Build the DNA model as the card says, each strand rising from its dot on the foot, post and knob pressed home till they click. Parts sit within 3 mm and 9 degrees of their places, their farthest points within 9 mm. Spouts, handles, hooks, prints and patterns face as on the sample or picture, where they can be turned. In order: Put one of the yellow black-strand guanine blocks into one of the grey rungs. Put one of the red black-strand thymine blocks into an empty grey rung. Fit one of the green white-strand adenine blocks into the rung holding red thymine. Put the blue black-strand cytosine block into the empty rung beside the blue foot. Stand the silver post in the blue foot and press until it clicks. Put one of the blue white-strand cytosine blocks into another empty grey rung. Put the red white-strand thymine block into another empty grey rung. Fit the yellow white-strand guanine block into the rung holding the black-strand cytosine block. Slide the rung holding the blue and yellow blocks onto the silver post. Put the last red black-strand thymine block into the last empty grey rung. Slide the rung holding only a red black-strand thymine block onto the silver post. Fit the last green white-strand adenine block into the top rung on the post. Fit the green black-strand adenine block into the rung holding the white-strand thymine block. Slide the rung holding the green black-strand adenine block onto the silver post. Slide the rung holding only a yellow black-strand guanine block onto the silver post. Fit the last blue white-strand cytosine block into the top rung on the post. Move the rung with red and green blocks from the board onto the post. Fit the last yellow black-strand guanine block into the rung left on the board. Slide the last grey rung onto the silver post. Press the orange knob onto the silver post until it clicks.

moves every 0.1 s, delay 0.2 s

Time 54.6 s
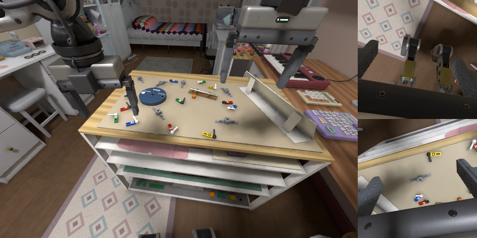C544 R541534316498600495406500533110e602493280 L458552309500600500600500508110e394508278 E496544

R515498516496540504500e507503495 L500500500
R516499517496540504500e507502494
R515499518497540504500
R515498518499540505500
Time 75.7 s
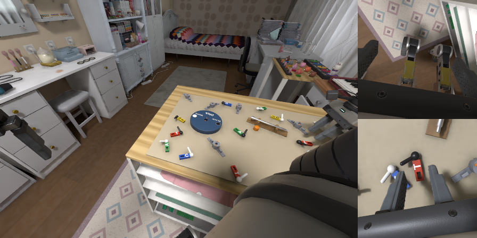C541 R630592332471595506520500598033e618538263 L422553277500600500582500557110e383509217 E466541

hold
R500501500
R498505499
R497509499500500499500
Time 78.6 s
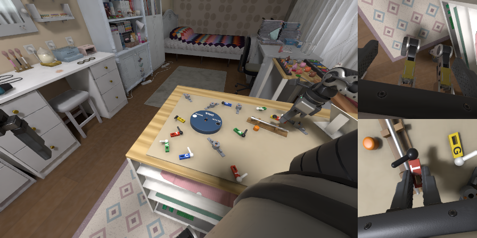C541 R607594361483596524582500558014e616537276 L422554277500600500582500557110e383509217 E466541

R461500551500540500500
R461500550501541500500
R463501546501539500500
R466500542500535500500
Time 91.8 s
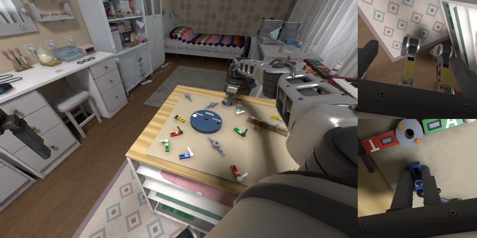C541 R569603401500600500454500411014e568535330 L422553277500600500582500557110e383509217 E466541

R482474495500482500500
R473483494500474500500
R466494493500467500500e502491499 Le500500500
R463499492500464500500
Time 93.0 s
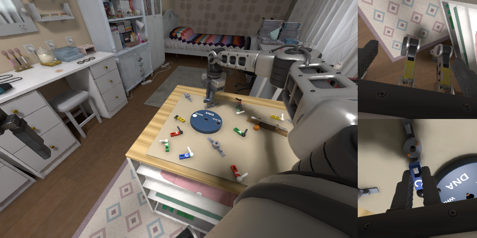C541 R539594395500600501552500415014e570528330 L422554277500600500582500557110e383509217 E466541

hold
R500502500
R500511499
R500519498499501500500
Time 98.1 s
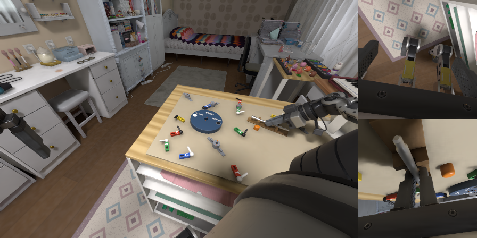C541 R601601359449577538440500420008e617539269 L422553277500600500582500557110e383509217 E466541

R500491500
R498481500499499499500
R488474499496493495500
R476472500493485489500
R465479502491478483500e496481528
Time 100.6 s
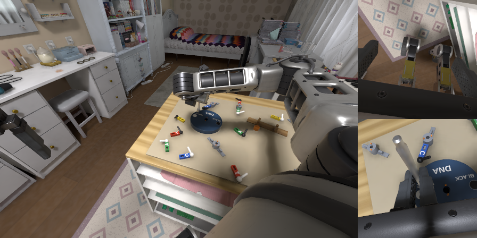C541 R523578374537564567587500451008e574533328 L422554277500600500582500557110e383509217 E466541

R516504487
R517504486
R514504489500500499500
R511504492
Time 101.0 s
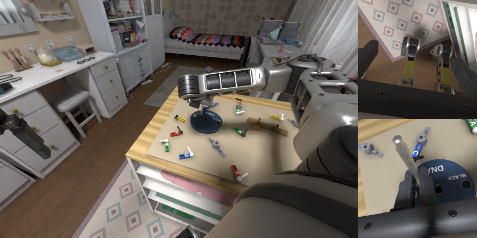C541 R528579369537565567587501451008e579532326 L422553277500600500582500557110e383509217 E466541

R508505494
R505505496
R503505498
R501506499
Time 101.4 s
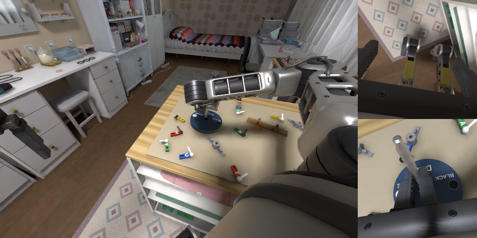C541 R532581367537564567587500451008e582532324 L422553277500600500582500557110e383509217 E466541

R500508500
R500509500
R500509500
R500509500
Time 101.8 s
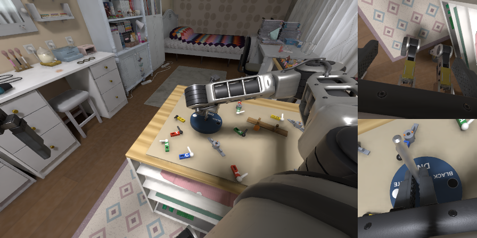C541 R532584366538564567587500451008e582533324 L422553277500600500582500557110e383509217 E466541

R500508500
R500507501
R500507501
R500508501
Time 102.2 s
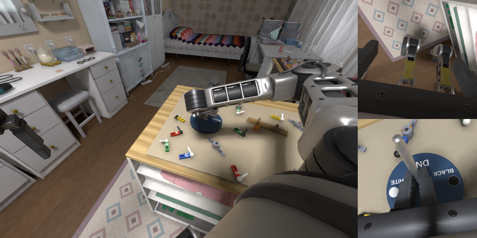C541 R532587366538564567587500451008e582535324 L422553277500600500582500557110e383509217 E466541

R501510501
R501511501
R501510502
hold
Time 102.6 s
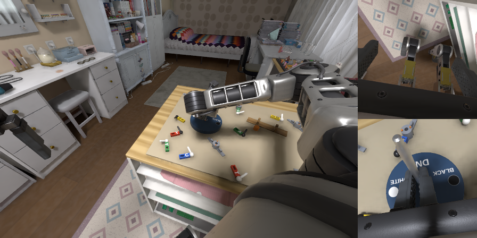C541 R532587367538563568587500451008e581535325 L422554277500600500582500557110e383509218 E466541

hold
R501507502
R500504501
R500501501
R500499501
hold
R500498501
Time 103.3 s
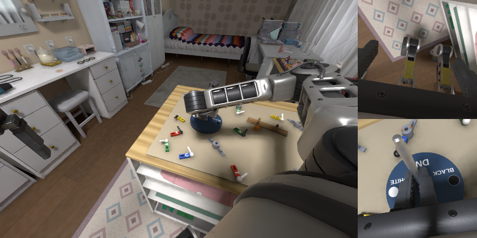C541 R532587366538563567587500451008e581535324 L422553277500600500582500557110e383509217 E466541

hold
hold
R500500500500500500500
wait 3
R500500500500500500517
R500499500
R500498500
hold
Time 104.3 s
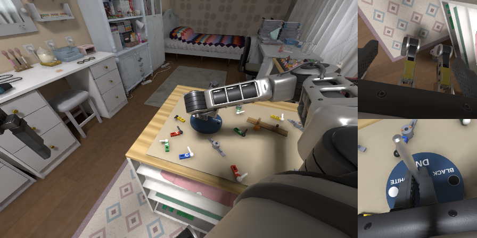C541 R532587366538563568587500451025e581535324 L422553277500600500582500557110e383509217 E466541

R499498498
R496493493
R491488486499498501500
R487484478497493502500
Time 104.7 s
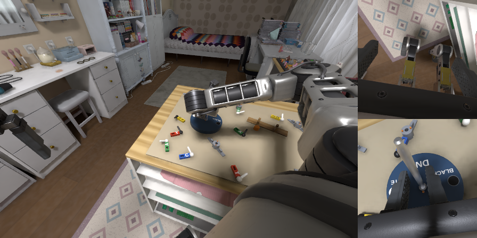C541 R532586365538563567587500451025e581534324 L422553277500600500582500557110e383509217 E466541

R484486475495486502500
R482496477491477503500
R482504479488469503500
R483507479487466502500
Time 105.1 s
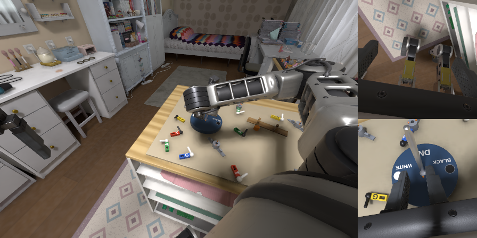C541 R526580356525568569594500466025e585533322 L422553277500600500582500557110e383509217 E466541

R483507478487465500500
R484507478487465499500
R485507477487465497500
R486507477487464495500
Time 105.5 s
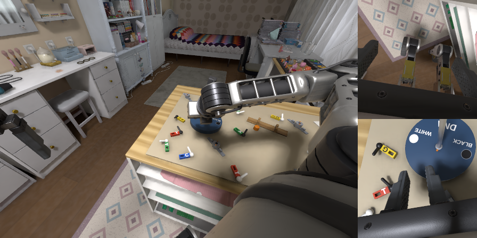C541 R518583346491581557599500517025e596531313 L422553277500600500582500557110e383509217 E466541

R487507477488464493500
R488507477489465492500
R489507476491465491500
R490507477492464489500
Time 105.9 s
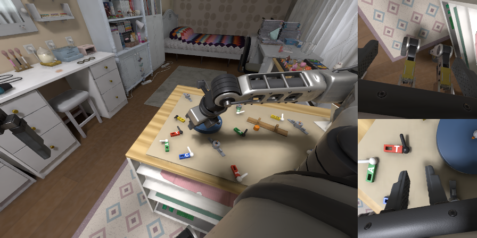C541 R512586336474592530576500565025e597530312 L422553277500600500582500557110e383509217 E466541

R491507478493464488500e479498520
R492506478495465487500e475496522
R493506479497466487500
R494506482499468488500
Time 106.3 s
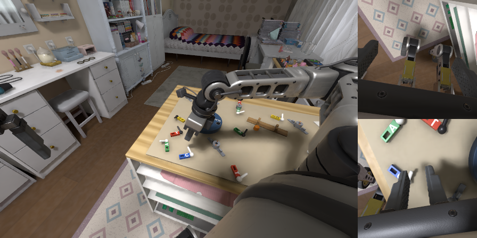C541 R508590326480598506532500595025e589530320 L422554277500600500582500557110e383509217 E466541

R495504485500473490500
R496503489500480492500
R497502494501488495500
R499501498501495498500
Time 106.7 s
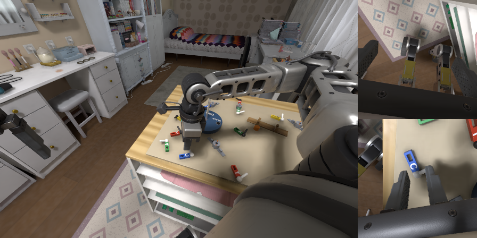C541 R505591318497600499487500599025e577530327 L422553277500600500582500557110e383509217 E466541

hold
R500500500
hold
hold
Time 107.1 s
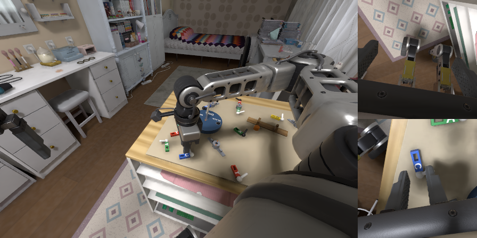C541 R505592317500600500480500598025e576530328 L422553277500600500582500557110e383509217 E466541

hold
hold
R499500500
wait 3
R500510500500500500508
R500520499
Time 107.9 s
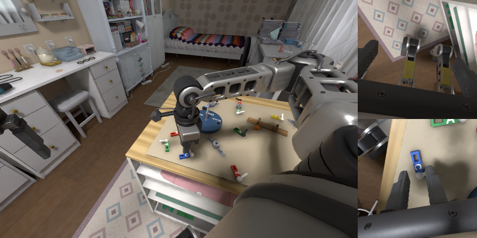C541 R504592317500600500480500598025e576530328 L422553277500600500582500557110e383509217 E466541

R500524499
R500523500
R500519500
R500513500
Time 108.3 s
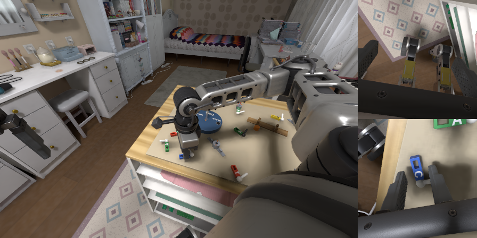C541 R504601317500600500480500598033e575534328 L422553277500600500582500557110e383509217 E466541

R500507500
hold
hold
hold
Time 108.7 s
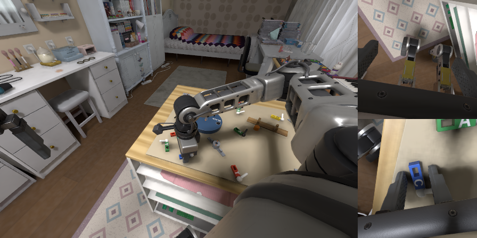C541 R504605317500600500480500598033e574535328 L422553277500600500582500557110e383509217 E466541

R500500500500500500477
hold
hold
hold
R500495500
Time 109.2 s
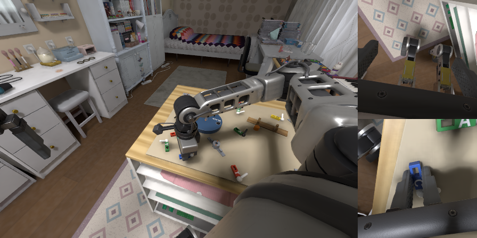C541 R504605317500600500480500598014e574535328 L422553277500600500582500557110e383509217 E466541

R500487500500500500495e502493500
R504479501500505500500e507488498
R513474501500513500500
R522477502500522500500
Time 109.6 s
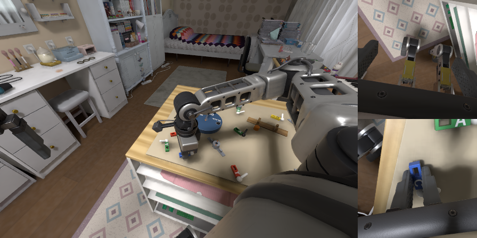C541 R505600317500600500483500599014e576532328 L422553277500600500582500557110e383509217 E466541

R529488503499531500500
R533497504499535499500
R534501505500536499500
R535501504500536500500
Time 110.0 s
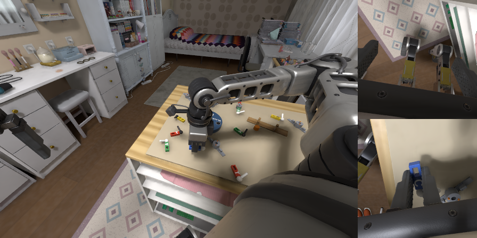C541 R517593319500600499526501597014e589530319 L422553277500600500582500557110e383509217 E466541

R535501504500536500500
R533500504500535499500
R529500504500532499500
R524501503500526500500
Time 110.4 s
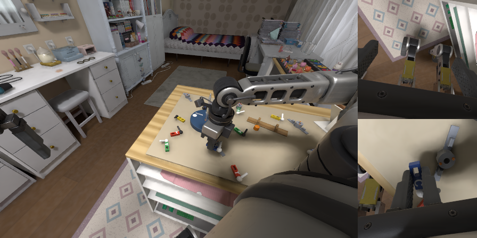C541 R532594321500600500573500569014e602530306 L422553277500600500582500557110e383509217 E466541

R517501502500518500500
R510500501500510499500
R504500501500504499500
hold
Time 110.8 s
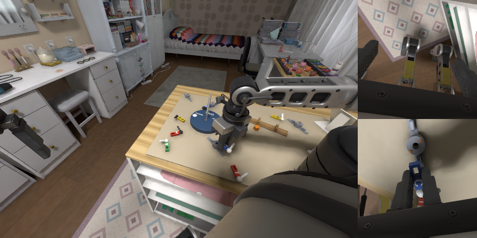C541 R540594321500600500590500544014e608529298 L422553277500600500582500557110e383509217 E466541

R500500500
hold
R500506499
R500516499501499501500
R500520500
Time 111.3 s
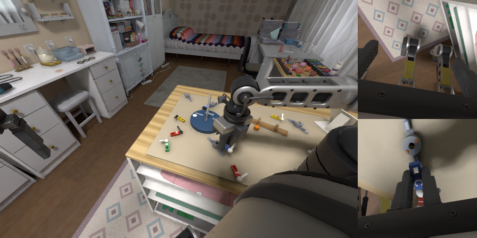C541 R540594322500600500590500544014e608529298 L422553277500600500582500557110e383509217 E466541

R500516500
R500511500
R500509500
R500508500
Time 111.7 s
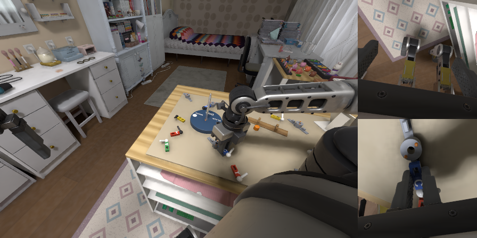C541 R540601321499600501590500545014e607529299 L422553277500600500582500557110e383509217 E466541

R500504500
hold
hold
R500500500500500501519
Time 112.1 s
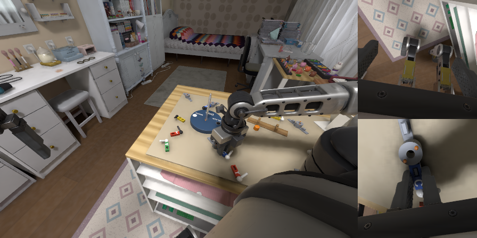C541 R540604321499600501590500545014e607529300 L422553277500600500582500557110e383509217 E466541

hold
R500499500500500500500
hold
R500495500
R500488500
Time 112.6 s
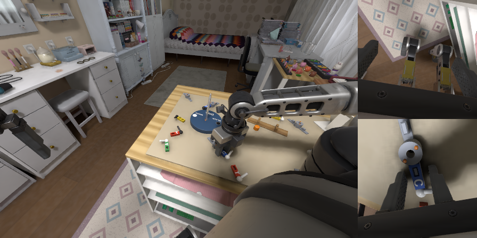C541 R540604321499600501590501545033e607529299 L422553277500600500582500557110e383509217 E466541

R502479494497503499500
R506472484493508497500
R511475473488514495500e505501492
R514487465484519494500e506502490
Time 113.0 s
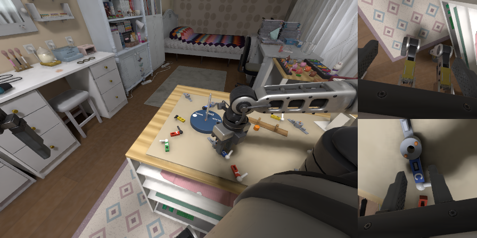C541 R541597319500600498591501541033e609529297 L422553277500600500582500557110e383509217 E466541

R513496465484518495500e506501489
R509499473487513497500e505500491
R505500485492508499500e503500494
R502500494e501500498
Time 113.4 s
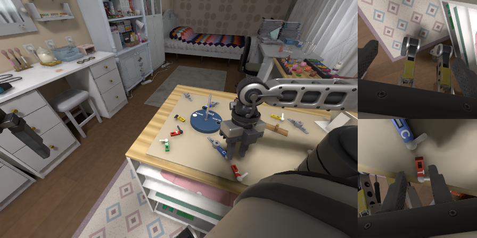C541 R546591305504597476599500517033e611529292 L422553277500600500582500557110e383509217 E466541

R501500499499501500500e500500501
Re500500501
hold
R500505500
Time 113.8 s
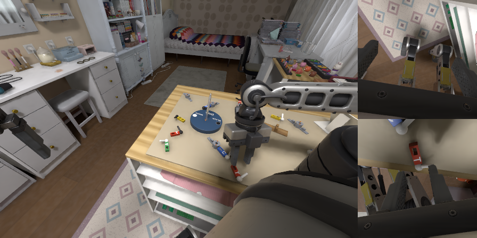C541 R547592303503596471599501512033e612529291 L422553277500600500582500557110e383509217 E466541

R500514500500500499500
R500520500
R500523501
R500521501
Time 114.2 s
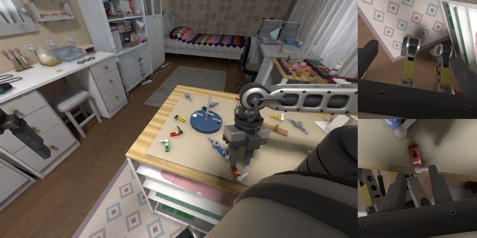C541 R547596303504595470599500512033e611529293 L422553277500600500582500557110e383509217 E466541

R500516500
R500510500
hold
hold
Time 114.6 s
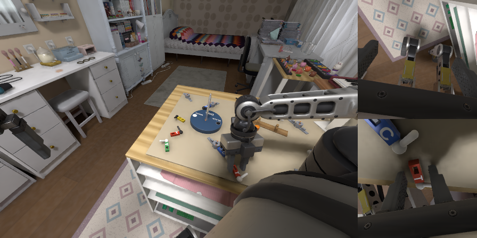C541 R547604303504595470599500512033e609529295 L422553277500600500582500557110e383509217 E466541

hold
R500500500500500500477
hold
hold
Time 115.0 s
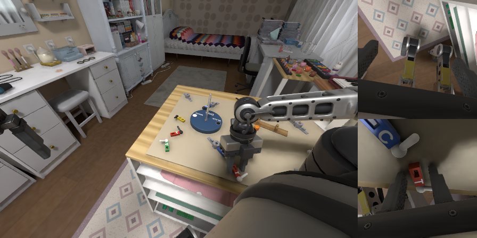C541 R547604303504595470599500512014e609529295 L422553277500600500582500557110e383509217 E466541

hold
R500494500500500500495
R500485500
R506477504500506500500
R516474511500517500500e514501471
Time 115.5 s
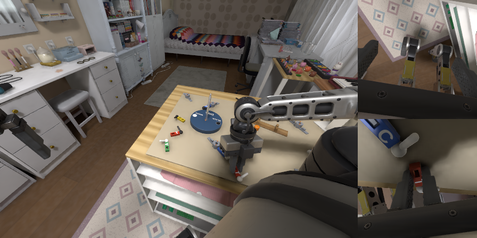C541 R547602303504595470599500512014e610529294 L422553277500600500582500557110e383509217 E466541

R526479519500528500500e515502461
R533490524500535500500e513501461
R537498527500539500500e509499466
R538500528500540500500e506500472
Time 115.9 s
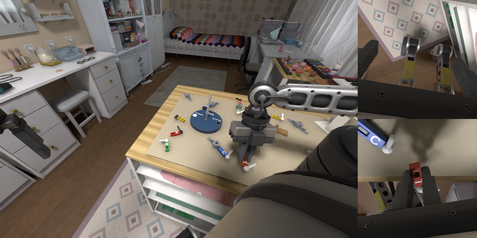C541 R556593309494596471598500481014e616529279 L422553277500600500582500557110e383509217 E466541

R539501529500540500500e504501478
R539501529500540499500e502501483
R539500529500540499500e502501487
R539500530500539500500e501501491
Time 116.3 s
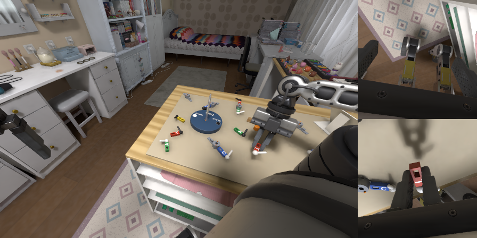C541 R573593321478595479569500428014e618529269 L422553277500600500582500557110e383509217 E466541

R540500530501539500500e500503496
R540500530501540499500
R540501530500540499500
R541500530500540500500e499501505
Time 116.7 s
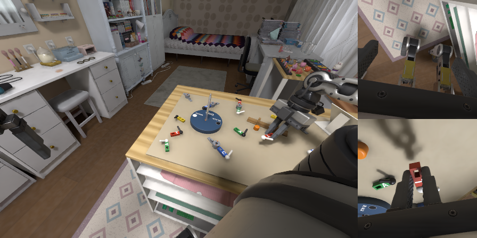C541 R590593335470595496515500401014e618530266 L422553277500600500582500557110e383509217 E466541

R542500530500540500500e500501507
R542501530500539499500e499499511
R542500530500539499500e499499514
R542499530500540500500e498499516
